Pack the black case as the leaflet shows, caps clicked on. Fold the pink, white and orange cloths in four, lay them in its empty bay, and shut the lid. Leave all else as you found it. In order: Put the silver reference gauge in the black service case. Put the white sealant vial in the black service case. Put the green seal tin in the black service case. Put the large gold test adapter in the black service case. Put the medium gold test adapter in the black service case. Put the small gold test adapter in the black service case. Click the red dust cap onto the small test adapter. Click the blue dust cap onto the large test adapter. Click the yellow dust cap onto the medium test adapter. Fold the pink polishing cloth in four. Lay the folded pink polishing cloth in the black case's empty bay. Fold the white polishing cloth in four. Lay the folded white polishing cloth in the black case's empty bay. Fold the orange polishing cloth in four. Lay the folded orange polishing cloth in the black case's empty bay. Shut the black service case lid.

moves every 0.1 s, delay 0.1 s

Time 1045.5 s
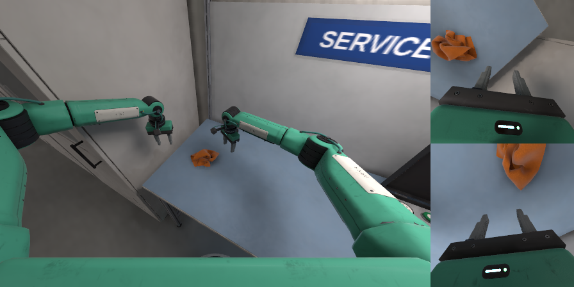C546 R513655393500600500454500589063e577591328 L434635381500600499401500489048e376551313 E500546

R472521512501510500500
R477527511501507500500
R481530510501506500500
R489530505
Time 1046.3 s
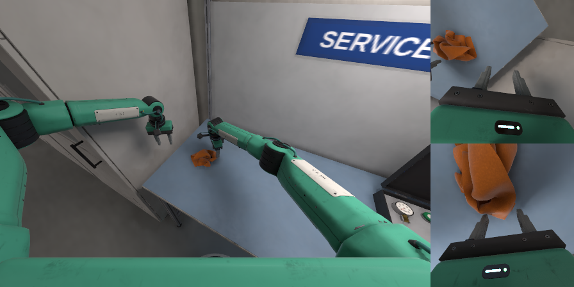C546 R499676400500600500470500595063e551597326 L434635381500600499401500489048e376551313 E500546

hold
R501499498
hold
hold
hold
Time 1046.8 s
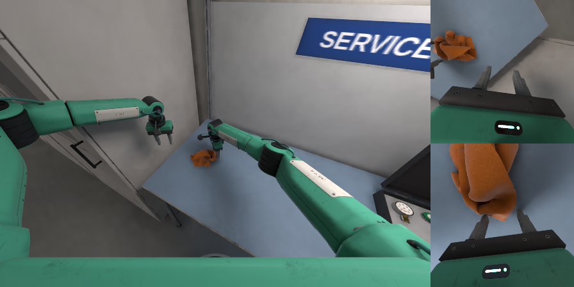C546 R499677400500600500469500595063e551597326 L434635381500600499401500489048e376551313 E500546

R502498498
hold
R502498498
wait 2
R502499498
hold
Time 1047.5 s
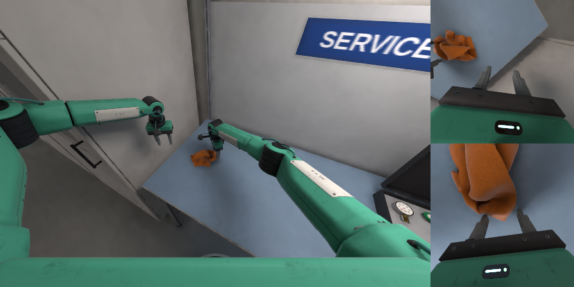C546 R499677400500600500469500595063e551597326 L434635381500600499401500489048e376551313 E500546

R501500498
R501500498
R501500498
hold
R501500497
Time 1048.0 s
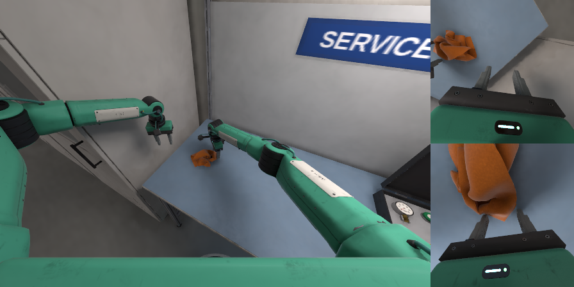C546 R499678400500600500469500595063e551597326 L434635381500600499401500489048e376551313 E500546

hold
R501499498500500500493
hold
hold
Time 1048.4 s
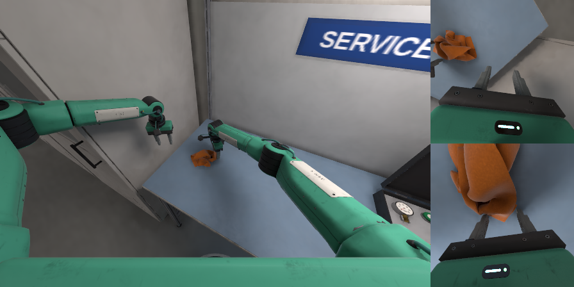C546 R499678400500600500469500595056e550597326 L434635381500600499401500489048e376551313 E500546

R501499498
R501500498500500500492
hold
R501499498500500500490
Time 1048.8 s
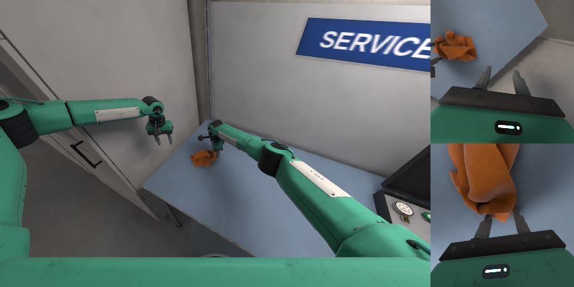C546 R499679400500600500469500595048e550597325 L434635381500600499401500489048e376551313 E500546

R502499498500500500490
R502500498
hold
R501499498500500501492
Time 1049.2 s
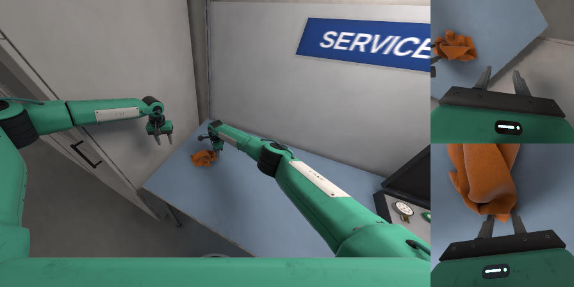C546 R499679400500600500469500595038e549598325 L434635381500600499401500489048e376551313 E500546

R501499498
R502500498
R501500498
R501499498500501500492
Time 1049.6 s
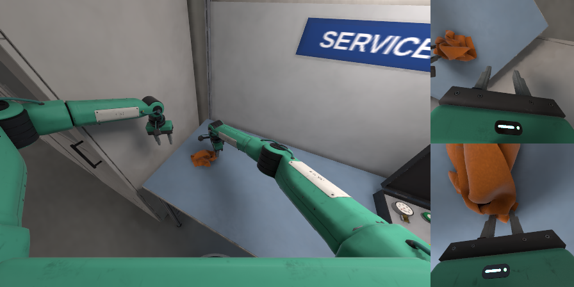C546 R499680400500600500469500595030e549598325 L434635381500600499401500489048e376551313 E500546

R501499498
R501500498
hold
R502500498501500500492
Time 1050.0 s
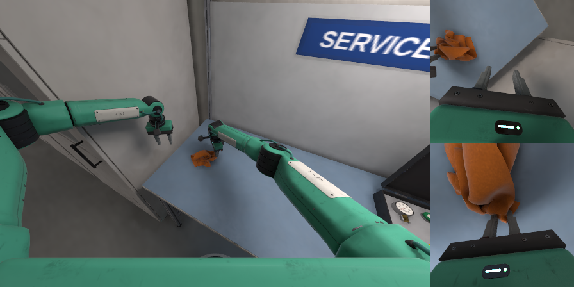C546 R499680400500600500470500595022e549598325 L434635381500600499401500489048e376551313 E500546

R502500498
hold
hold
R502501498500500500494
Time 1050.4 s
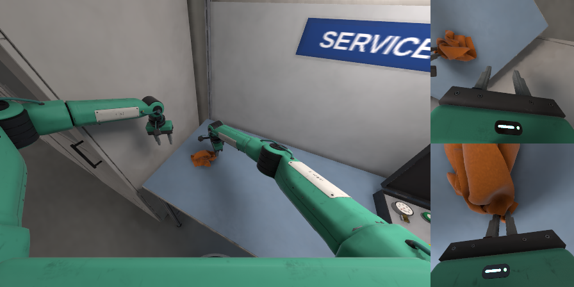C546 R499680400500600500470500595014e549598325 L434635381500600499401500489048e376551313 E500546

hold
R501500498500500500495
hold
hold
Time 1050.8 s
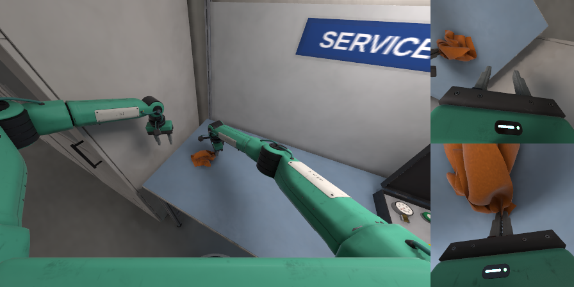C546 R499680400500600500470500595003e549598325 L434635381500600499401500489048e376551313 E500546

hold
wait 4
R503498497
R505495496
R508488495500499500500
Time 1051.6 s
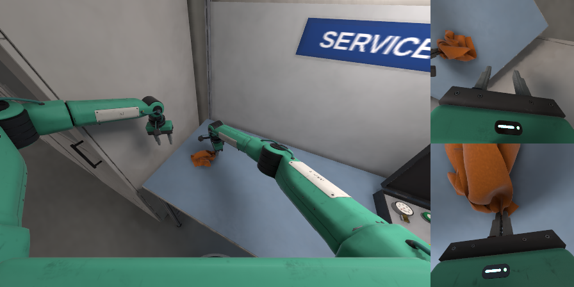C546 R500680400500600500470500595003e550598325 L434635381500600499401500489048e376551313 E500546

R511482494
R515480493500501500500
R519482491499502500500
R522486489499505500500
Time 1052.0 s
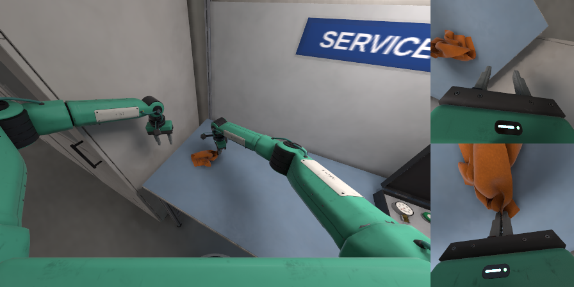C546 R505673398500600500470500596003e561597327 L434635381500600499401500489048e376551313 E500546

R524491488500507500500
R526494488500508501500
R527495488500508501500
R527495488500507500500
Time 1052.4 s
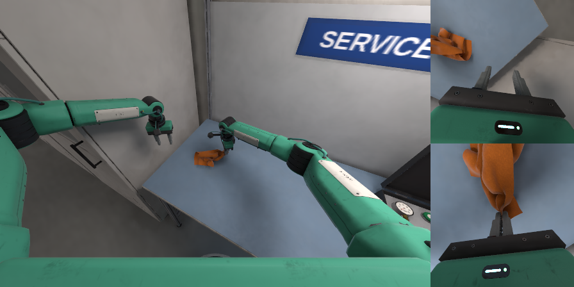C546 R515669393500600500481500598003e576597326 L434635381500600499401500489048e376551313 E500546

R526495488500507500500
R525495488499508500500
R525495488499508500500
R523495490500507500500
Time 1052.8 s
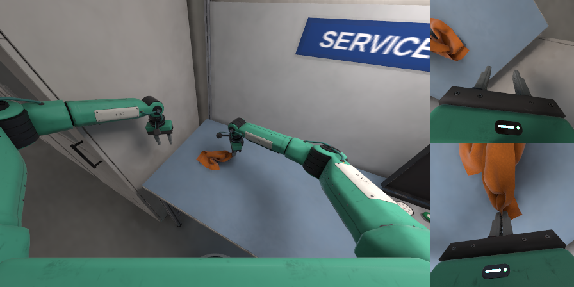C546 R528667388500600500493500600003e592597321 L434635381500600499401500489048e376551313 E500546

R520496491500506500500
R514497493500504500500
R509498495500502500500
hold
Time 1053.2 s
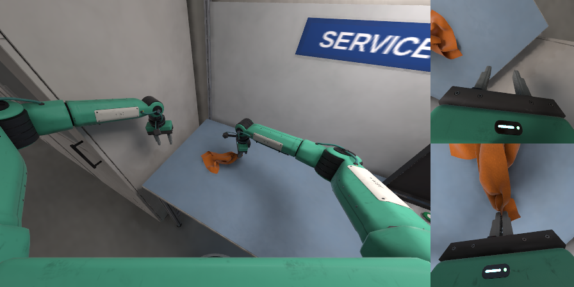C546 R534666385500600500500500600003e599596319 L434635381500600499401500489048e376551313 E500546

R501499499500501500500
R500499499
hold
hold
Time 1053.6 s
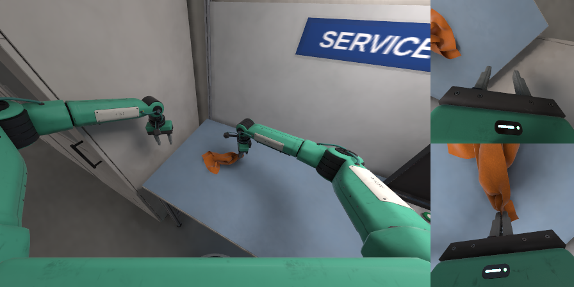C546 R534666385500600500500500600003e599596319 L434635381500600499401500489048e376551313 E500546

hold
R500500499
hold
hold
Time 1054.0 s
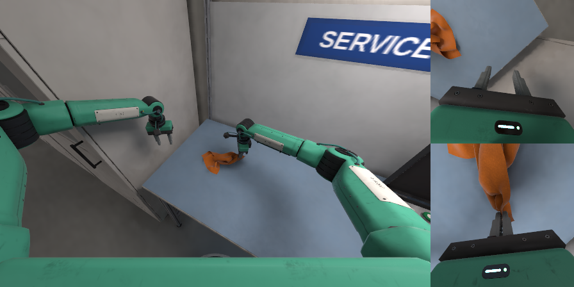C546 R534666385500600500500500600003e599596319 L434635381500600499401500489048e376551313 E500546

R500499499
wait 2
R505508498
R509517497500500500522
R510517497
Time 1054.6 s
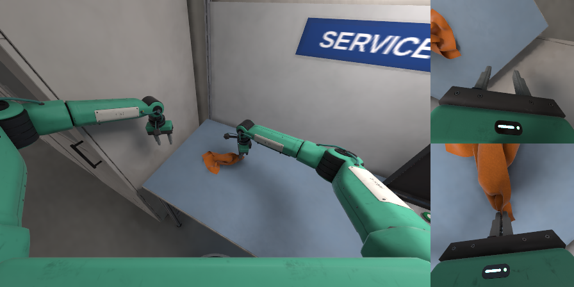C546 R536669385500600500500500600003e599597319 L434635381500600499401500489048e376551313 E500546

R507511499500500500533
R504505499
R501498499500500500504
R500488499
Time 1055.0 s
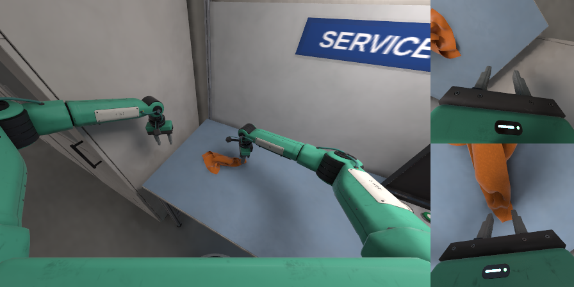C546 R538673385500600499500501600044e600599317 L434635381500600499401500489048e376551313 E500546

R500479499501501500500
R498471498501503500500
R493467496500506500500
R485470492499510500500
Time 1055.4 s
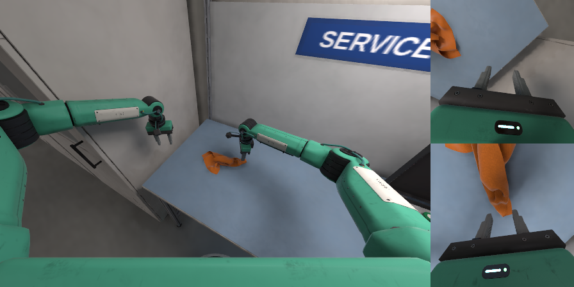C546 R537663385500600500504500600044e602596318 L434635381500600499401500489048e376551313 E500546

R477476488500514500500
R470481485500516500500e486503505
R466487481500516500500
R464493479500515500500
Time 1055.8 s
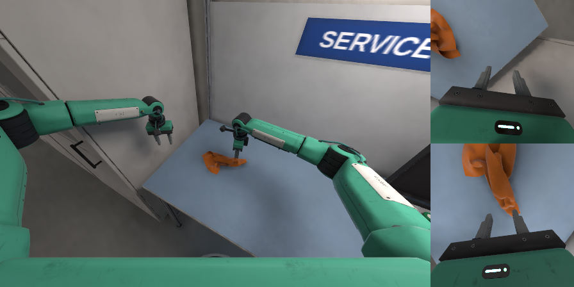C546 R524653378500600500528500596044e598595320 L434635381500600499401500489048e376551313 E500546

R465497480500514500500
R469502483500512500500
R475504486500509500500
R486503492500505500500
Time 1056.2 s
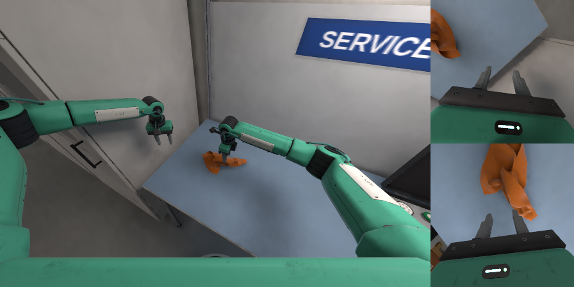C546 R512654371500600500544500590044e592597322 L434635381500600499401500489048e376551313 E500546

R496500497
hold
hold
hold
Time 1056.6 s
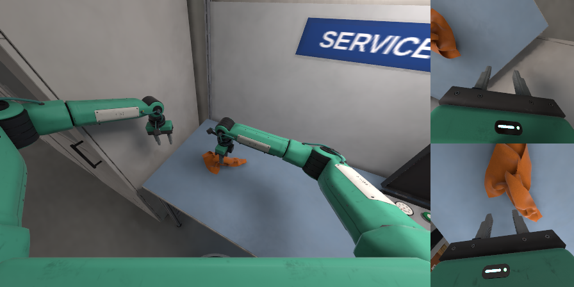C546 R509654370500600500546500589044e589598322 L434635381500600499401500489048e376551313 E500546

R499502498
R497505498500500500496
R493511498
R490516499501500500497
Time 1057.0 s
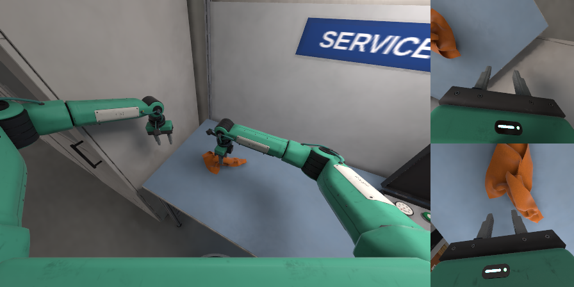C546 R508656370500600500546500589040e588599322 L434635381500600499401500489048e376551313 E500546

R487521498
R486523498
R488525498
R492526498
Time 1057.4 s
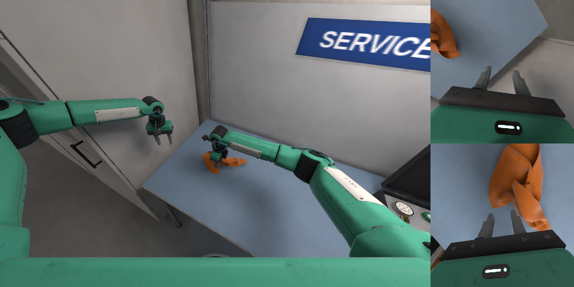C546 R502667370500600500546500589037e581604321 L434635381500600499401500489048e376551313 E500546

R496525498
R500521499501499501497
R501514499
R501509498500500500500
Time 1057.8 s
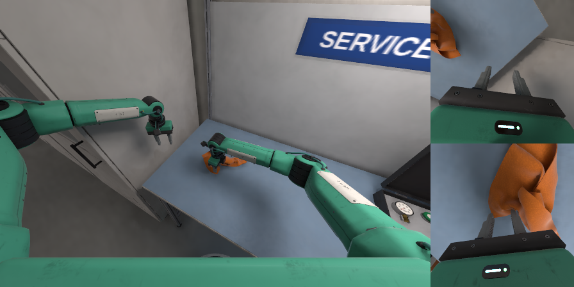C546 R500677370500600501545500589034e579607320 L434635381500600499401500489048e376551313 E500546

hold
hold
hold
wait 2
R501500499
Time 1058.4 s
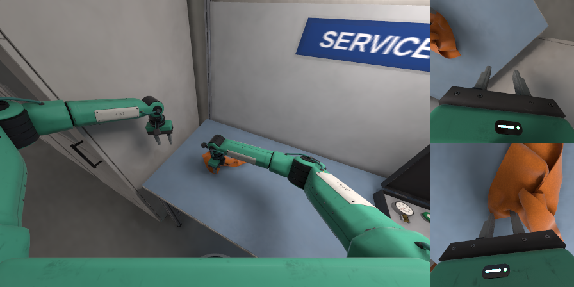C546 R500678369500600500546500589034e578608320 L434635381500600499401500489048e376551313 E500546

R501501499
R501501499
R500501499
hold
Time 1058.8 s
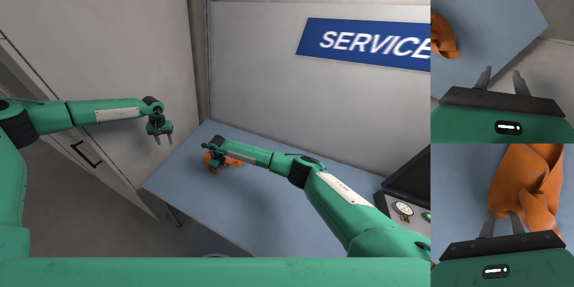C546 R500679370500600500546500589034e578608319 L434635381500600499401500489048e376551313 E500546

R501500499
R501501499
R501501499
R501500499
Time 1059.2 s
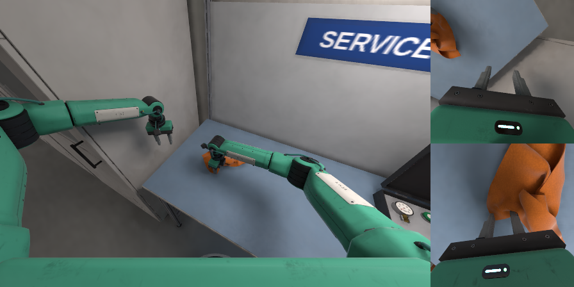C546 R500680370500600500546500589034e578608319 L434635381500600499401500489048e376551313 E500546

R501500499
R501501499500500500495
R501501499
R501502499
hold
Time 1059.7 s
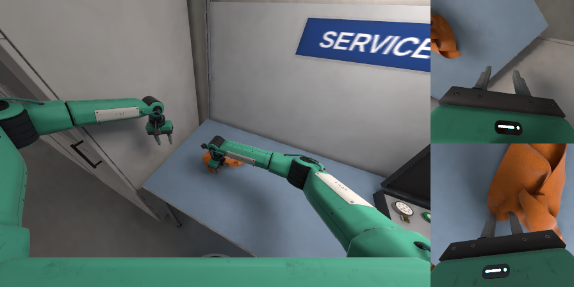C546 R500680370500600500546500589029e577609320 L434635381500600499401500489048e376551313 E500546

R501502499500500500495
hold
hold
hold
R501502499500500500495
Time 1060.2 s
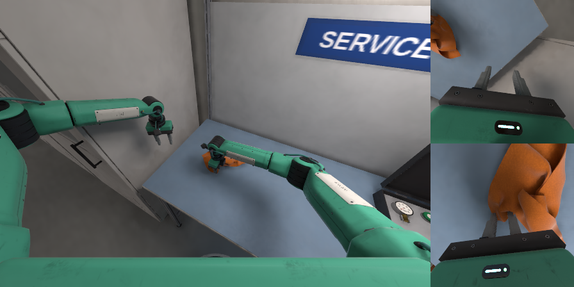C546 R500680370500600500546500589025e577609320 L434635381500600499401500489048e376551313 E500546

hold
hold
hold
R501501499500500500494
hold
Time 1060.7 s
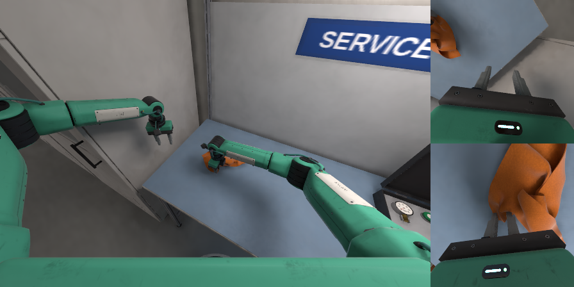C546 R500680370500600500546500589014e577609320 L434635381500600499401500489048e376551313 E500546

R501502499
hold
R502502499500500500496
hold
hold
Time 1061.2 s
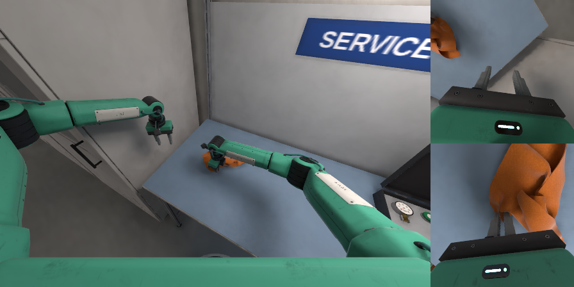C546 R500680370500600500546500589010e578609320 L434635381500600499401500489048e376551313 E500546

hold
R501502498500500500497
hold
R502502499500500500504
hold
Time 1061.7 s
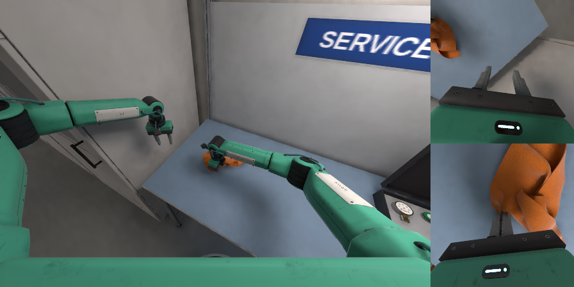C546 R500680370500600500546500589005e578609319 L434635381500600499401500489048e376551313 E500546

R501502499500500500495
hold
hold
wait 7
R502500497
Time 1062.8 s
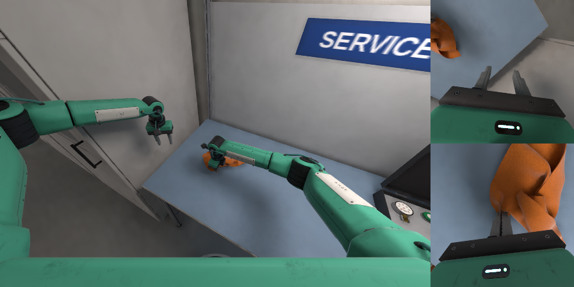C546 R500680370500600500546500589002e577609320 L434635381500600499401500489048e376551313 E500546

R503498496
R504492494
R504486492
R506482490500501500500
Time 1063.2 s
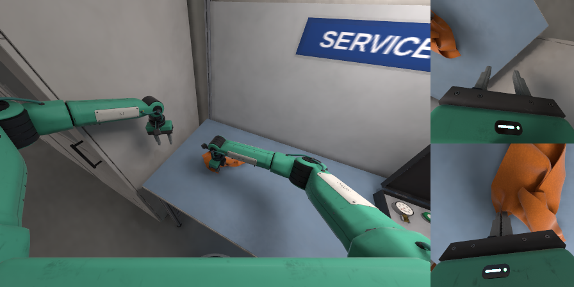C546 R501677367500600500546500589002e580608319 L434635381500600499401500489048e376551313 E500546

R508481488
R509483486500503500500
R510486484499505499500
R511489482499506500500
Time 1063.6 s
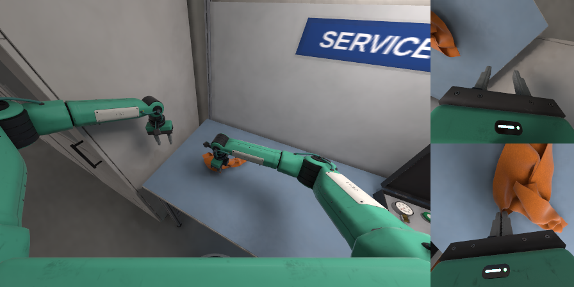C546 R505670362500600500550500587002e587606318 L434635381500600499401500489048e376551313 E500546

R512490482500506500500
R512491481500506500500
R512490481500506500500
R512490482500506500500
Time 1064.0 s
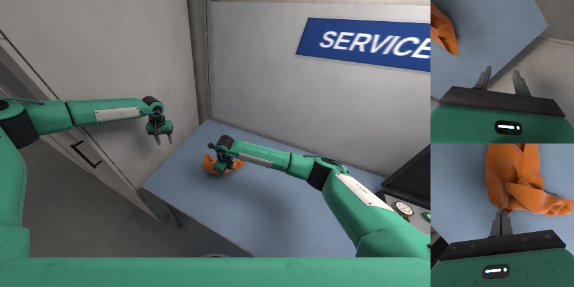C546 R509666355500600500556500583002e593606316 L434635381500600499401500489048e376551313 E500546

R512490483500506500500
R511492484500505500500
R509493485499504500500
R506495489499503500500
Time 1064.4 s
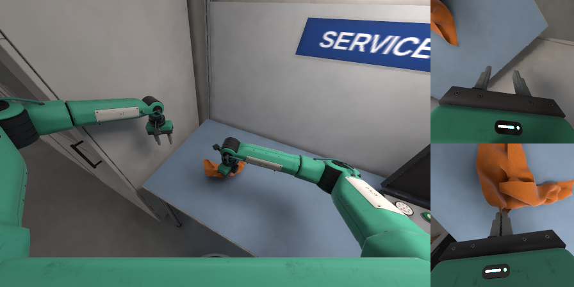C546 R514662347500600500563500577002e601606313 L434635381500600499401500489048e376551313 E500546

R504497494500503499500
R502498497
R501499498500500500500
R500499499
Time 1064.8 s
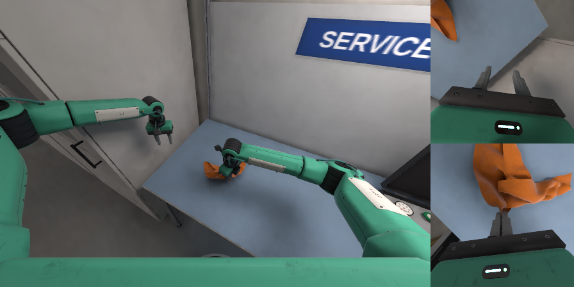C546 R515661346500600500565500576002e602606312 L434635381500600499401500489048e376551313 E500546

R500499499
hold
L502499499
R501499499501500501500 L505501499
R501499499502500502500 L510504500
R501500499503499503500 L516507501500499500500
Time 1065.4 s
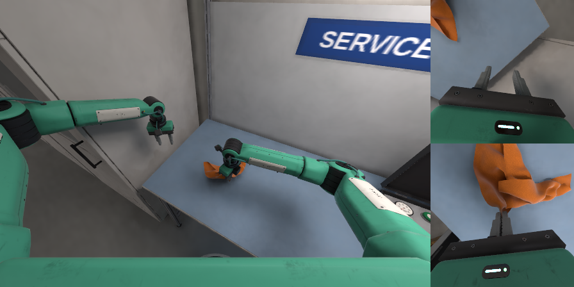C546 R515661346499600501565500576002e603606312 L436636381500600499401500489048e378552314 E500546

R501500499503498505500 L522510501500498500497
R501499499504498506500 L528512502
R501499499505498506500 L531513503501499500500
R500500499505498506500 L531514502501498500500
